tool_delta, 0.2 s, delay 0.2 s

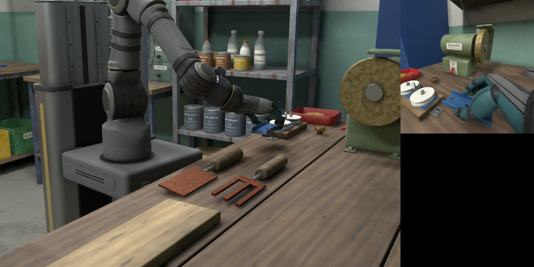R 162 253 1104, 36 71 61, 90 -10 -42, 31, tips 13 18 104, 18 60 105, 3 63 105. Base. Camera 312, 0 25 97, 100 0 0

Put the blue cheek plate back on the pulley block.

R601505547498499500485t502523493i499484495m501491497 B500500500
